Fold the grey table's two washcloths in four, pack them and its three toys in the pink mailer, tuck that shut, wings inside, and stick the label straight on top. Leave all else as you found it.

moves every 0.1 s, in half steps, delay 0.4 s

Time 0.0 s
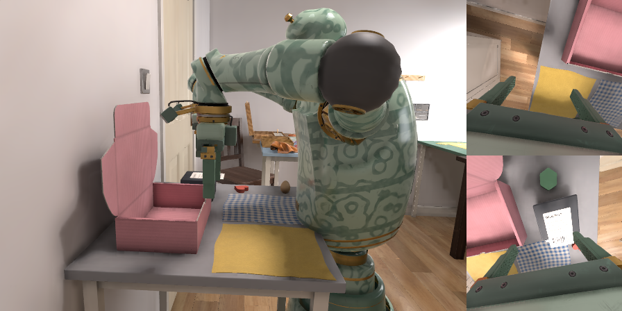C511 R476553515501600500506500600110e506487579 L491550406501600501505499600110e537495350

hold
R502492499 L502492499
R503476501e506484499 L503476501e498504496
R503460501501500502500e511468499 L503462501501500502500e497498499
R502456499e512462497 L503458501e498484501
R502464499500500500500e509466496 L503462501e496484502
R498476501e505476497 L498476501e495490503
R498494501499500498500e501492497 L498494501499500498500e495504503
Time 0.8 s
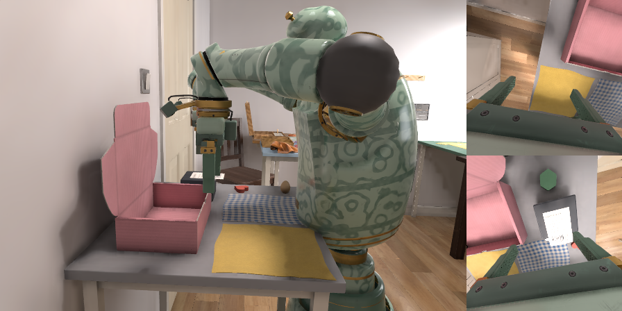C511 R476549515500600500506500600110e506485579 L491546406500600501505499600110e536496349

hold
hold
hold
hold
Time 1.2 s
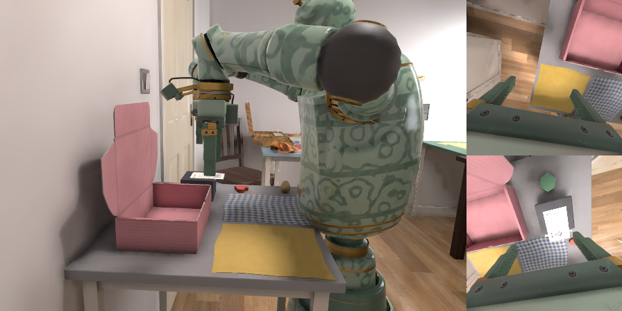C511 R476543515501600500506500600110e508477578 L492540406501600500505500600110e536493350

B499501500
B494505500
B486513500
B478520500
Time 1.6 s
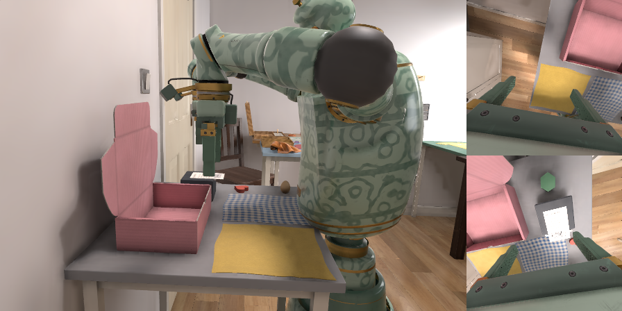C511 R476543515501600500506500600110e508478578 L491540406501600500505500600110e536494350

B472524500
B470526500
B472526500
B476522499
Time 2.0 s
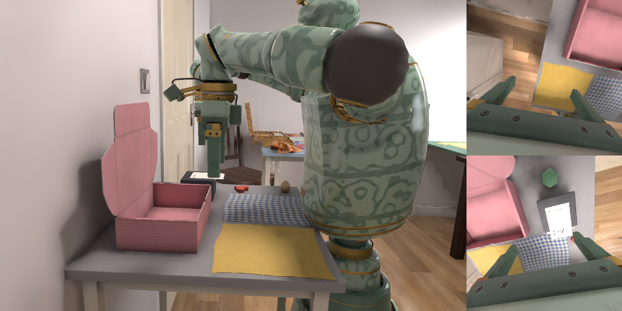C511 R481543509501600499506500600110e514478573 L496540401501600500505500600110e541494344

B482515499
B490508500
L498498505500500500500
hold
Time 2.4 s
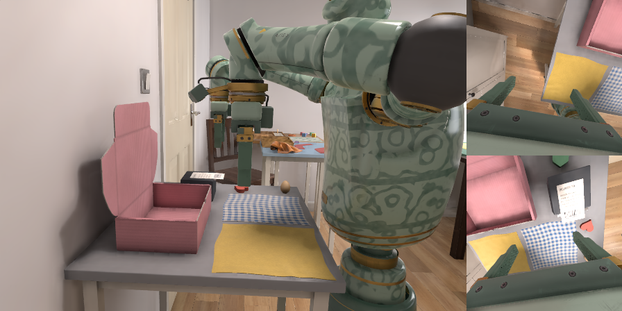C511 R492543499501600500506500600110e523478563 L508540390501600500505500600110e550494335

hold
hold
hold
R502500499
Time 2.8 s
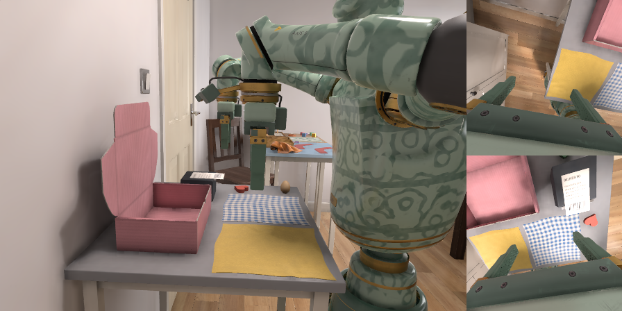C511 R495543496501600500506500600110e528478559 L511540387500600501505499600110e555494331

R502502495497502499500
R506504484494504496500
R511508472488506495500e496506497
R516510461483510493500e494506496
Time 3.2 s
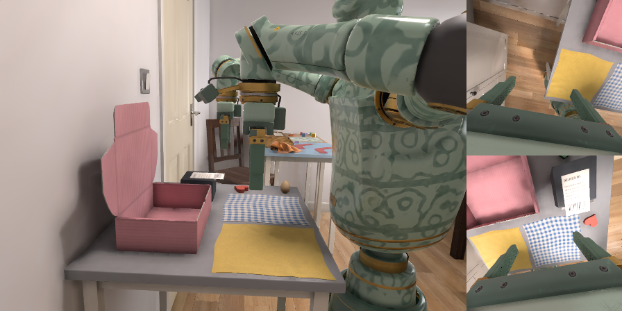C511 R495543496501600500506500600110e528478559 L511540387501600501505499600110e555494331

R521510452480514490500e493508495
R525512441475518485500e491512491
R528510431471522481500e491518495
R534504419466528476500e488522490
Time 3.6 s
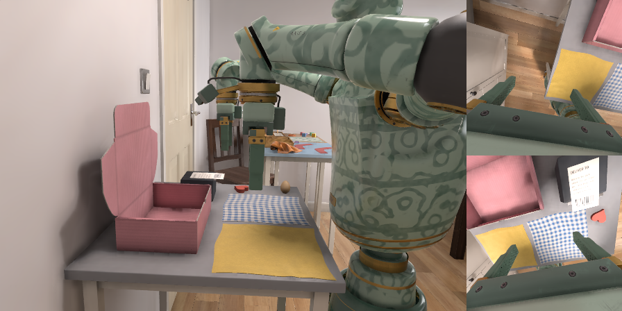C511 R497544491504600493510506599110e527479558 L511540387501600501505499600110e555494331

R535498412464532471500e490522494
R536490405461538466500e488526490
R534484401460546459500e488528490
R528474397459552453500e488532490
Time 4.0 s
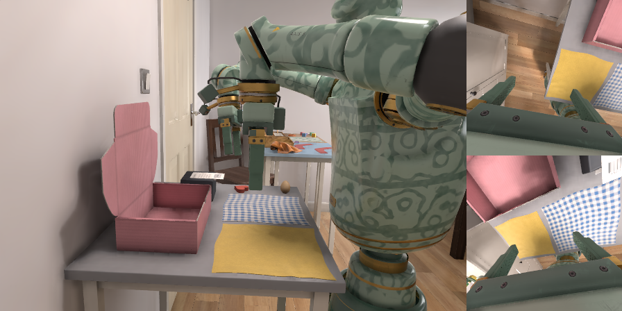C511 R503547474515594469531526592110e525483556 L511540387501600501505499600110e555494331

R520466399459556444500e488536488
R508458403460560437500e489536486
R494456410462566427500e489540487
R478458419466568421500e489542483
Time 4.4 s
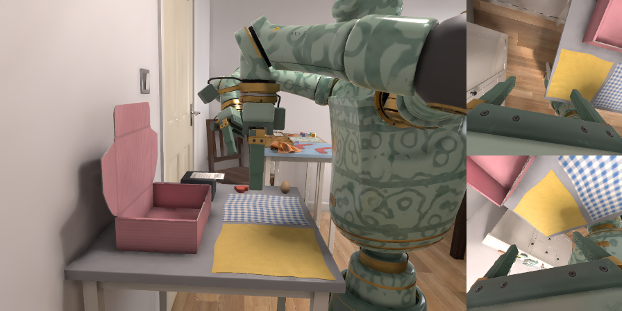C511 R510544453524574437568534565110e522488553 L511540387501600501505499600110e555494331

R462466432467572414500e490544485
R445478447469576408500
R434498461473576404500
R429518477477578402500
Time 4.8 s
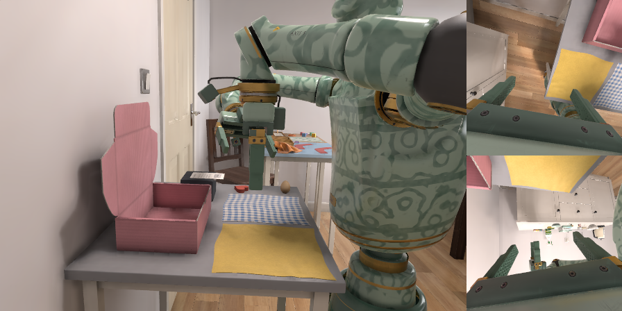C511 R510536435519545413597506524110e520494550 L511540387501600501505499600110e555494331

R430540494480578401500
R440548505482574404500
R459548511486568411500
R477552518492564415500
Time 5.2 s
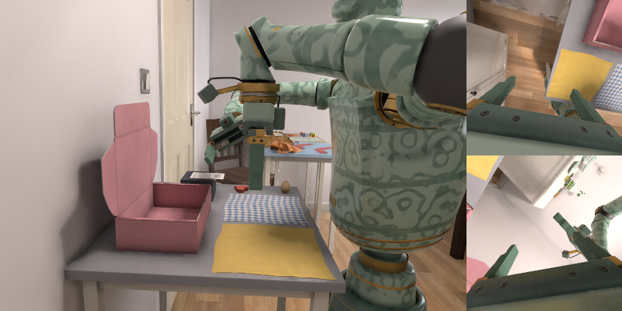C511 R497534424487522403576440476110e518503546 L511540387501600501505499600110e555494331

R494562523498562419500
R512570530503560423500
R528572535509556427500
R543570539513550431500e498514479
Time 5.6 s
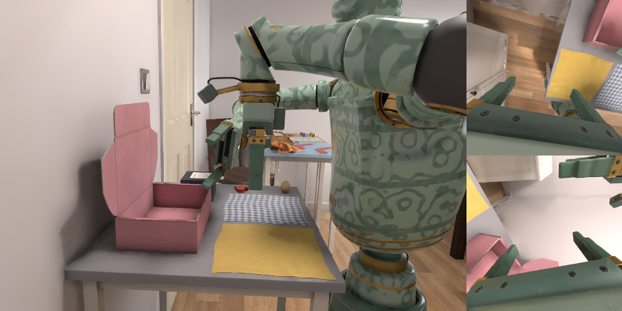C511 R485546426454536419490407464110e517512541 L511540387501600501505499600110e555494331

R557562539517546438500e501518479
R567556541520542446500e500514478
R569546542523536451500e499510480
R571538541525530455500e499512480
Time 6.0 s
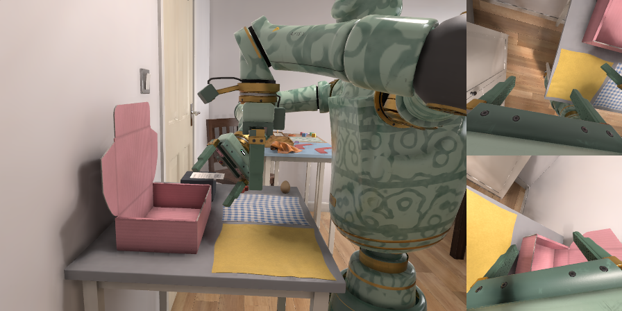C511 R489560432451564440435428476110e517514537 L511540387501600501505499600110e555494331

R568528540525526461500e500510482
R566518539526522467500e500508482
R562512536524516471500e499508485
R556506533522512476500e500508487
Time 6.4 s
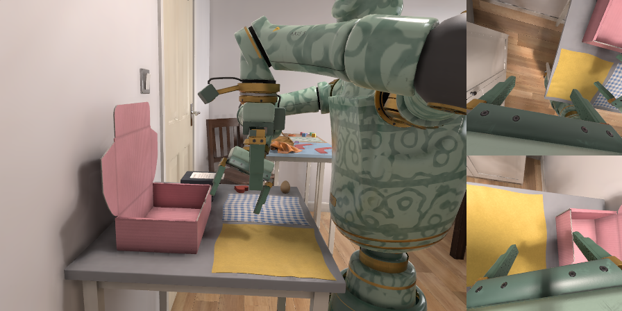C511 R506572443471590467406467494110e517519532 L511540387501600501505499600110e555494331

R547502528519510480500e500506487
R538500524517508485500e501504488
R532498520514504489500e500504491
R525496515511502490500e499504494
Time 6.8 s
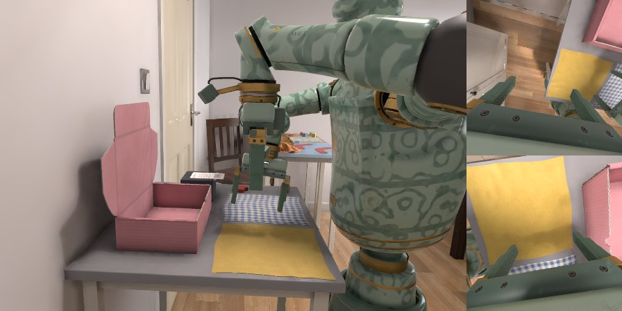C511 R519575451489599487401489504110e517521529 L511540387501600501505499600110e555494331

R516498510507502492500e500502496
R510498506505502496500e501500497
hold
hold
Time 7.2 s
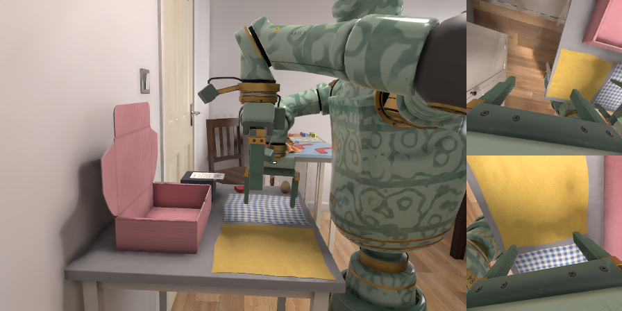C511 R527575455498600498400498507110e517522527 L511540387501600501505499600110e555494331

hold
R500504500500500500492 L508524512500526500492
R500510500500500500484 L515548522500550500484
R500512500 L519556524500558500500
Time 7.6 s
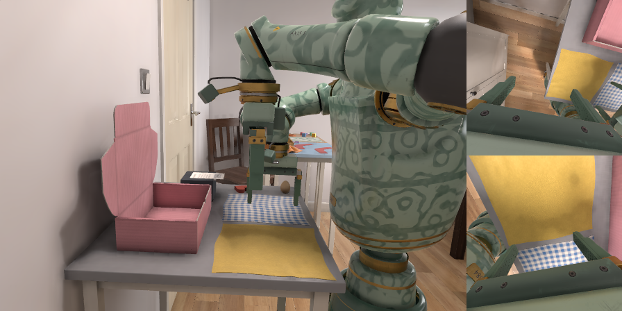C511 R528575456500600500400500508110e517522527 L511540387501600501505499600110e555494331

R500510500500500500492 L519554524500558500492
R500510500 L519554526500560500500
R500510500500500500493 L518554527501560502493
R501510502 L517554525501558502500
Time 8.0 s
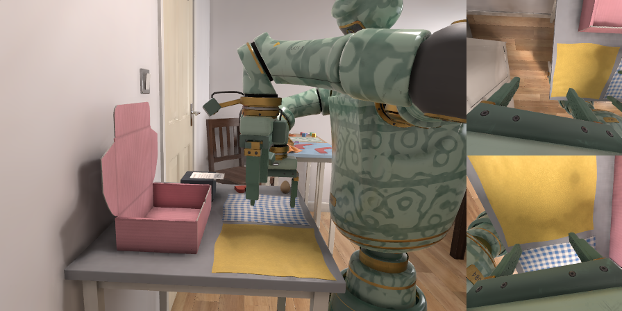C511 R528577456500600500400500508094e517523527 L513547390501600500529499596094e554496331

R501510502501500502492 L516554523500558500492
R500510500 L519554524500558500500
R500510500500500500492 L519556524500558500492
R502510499 L517554525500558500500
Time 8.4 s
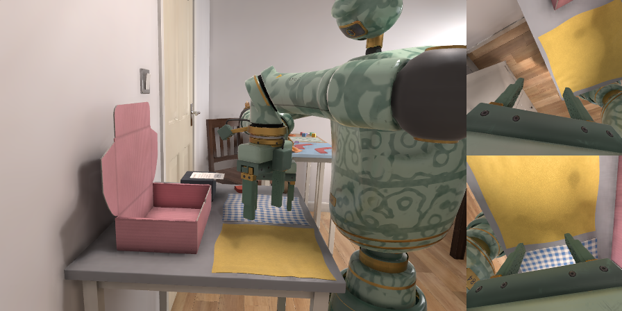C511 R528579456501600500400501508079e518525527 L517559396500600500569499572079e551501332

R502510499498500501492 L517552525501558502492
R500510500 L519554526501558502500
R501510502 L518552523498554501500
L509530514500532500500e487514511
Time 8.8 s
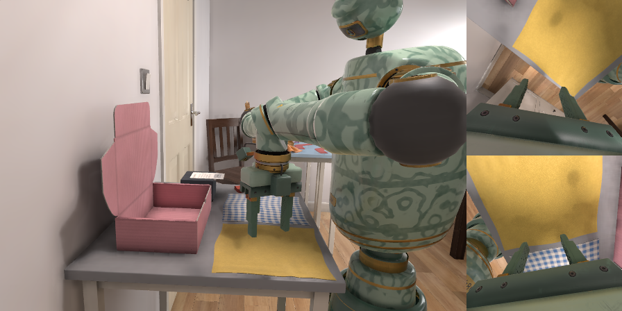C511 R527581456500600501400500508063e519526527 L521572401501600500594499535063e547508334

L503508505
L501498502501500502500
L502498499
R500500500 L502500499500500500500
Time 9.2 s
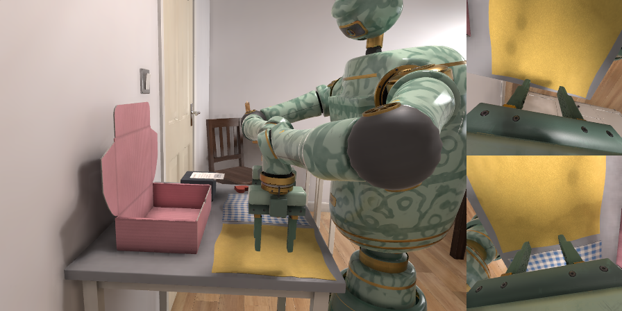C511 R528584456500600500400500508055e519529527 L524583406501600500600499494055e544515338

hold
R501504502 L500502500
R499526507 L502524499
R495546512 L502544499
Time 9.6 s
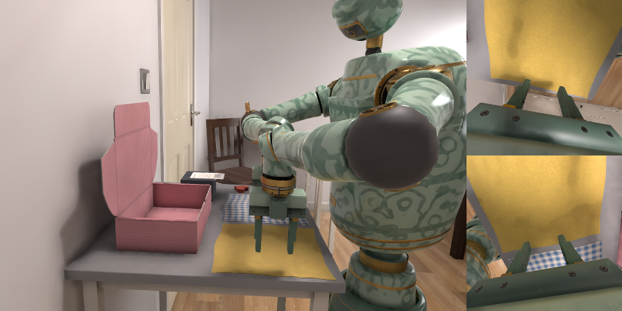C511 R528584456500600500400500508055e519529527 L524584407500600500600500492055e543515338

R495542509e518536509 L502540499
R500526504e513526505 L500526500
R501518502 L501520502
R500518500 L502518499
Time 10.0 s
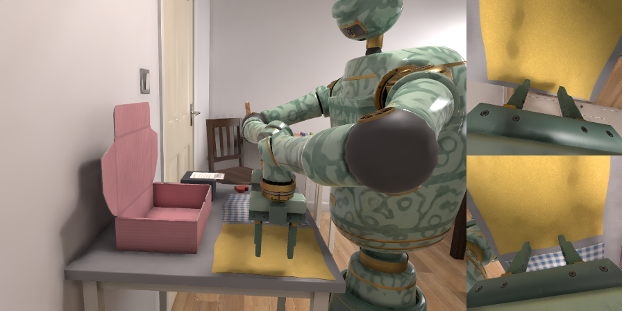C511 R527589457500600500400500508055e521533529 L524589406500600500600500492055e543518339

L500510500
R500510500
hold
hold
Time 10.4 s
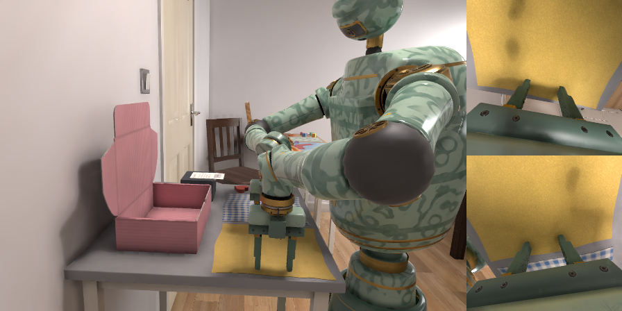C511 R527594458500600500400500508055e523537530 L524594406500600500600500492055e543520339

R500510500501500502490 L500508500500500500490
R500510500501500502490 L500508500500500500490
R498510501501500502490 L500508500501500502490
hold
L501508497500500500497
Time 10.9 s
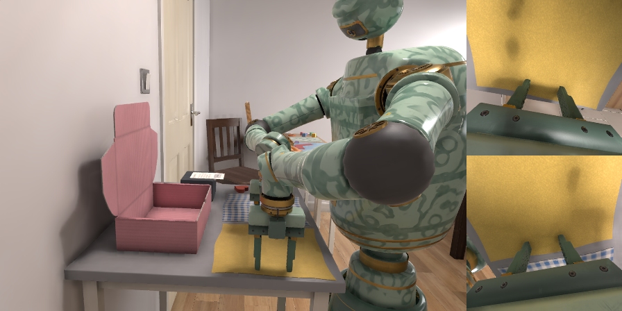C511 R527594458500600500400500508053e523537529 L524594407500600500600500492055e543520340

hold
R498512501498500501490 L499510498500500500490
R498512501498500501490 L499510498500500500490
R498514501501500502490 L499512498500498500490
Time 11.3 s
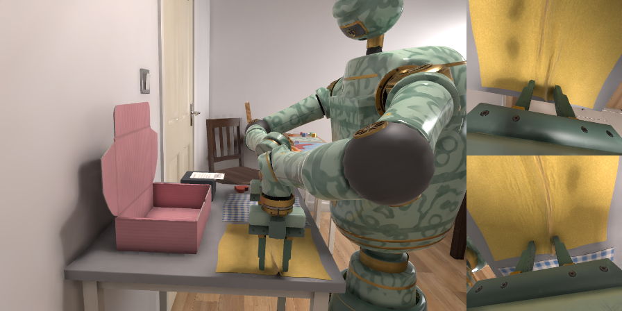C511 R527594458500600500400500508036e523537529 L525594407500600500600500492035e543520339

R498516501501500502490 L499514498500498500490
R498516501500500500492 L499514498500500500490
R498516501500500500492
R496502502 L499500498500500500490
